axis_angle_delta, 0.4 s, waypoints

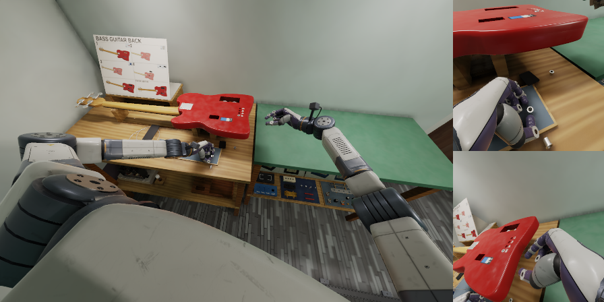R 679 93 969, -34 85 -41, 93 37 0, 10, tips 15 29 125, 16 65 125, 6 44 74, -10 40 66, -21 39 59. L 478 288 807, 10 -55 -83, -99 -17 0, 11, tips 17 -29 106, 18 -65 108, 6 -44 74, -10 -40 68, -21 -39 62. Base. Head 26 53. Camera 116 32 1440, 54 26 -80, 44 -90 0

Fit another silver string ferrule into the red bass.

right position: 0.0 0.1 0.0; rotation: 0.13 -0.06 -0.99 0.8; gripper: 0.9; thumb: 0.0 0.0 0.0; index: -0.1 0.0 0.1; middle: 0.0 0.0 0.0; ring: 0.0 0.0 0.0; little: 0.0 0.0 0.0
left position: 0.0 0.0 0.8; rotation: 0.98 0.18 0.00 15.7; gripper: 1.2; thumb: 0.0 0.0 0.0; index: 0.0 0.0 0.0; middle: 0.0 0.0 0.0; ring: 0.0 0.0 -0.2; little: 0.0 0.0 -0.1
base: 0.0 0.0 0.0
head: -0.1 0.0
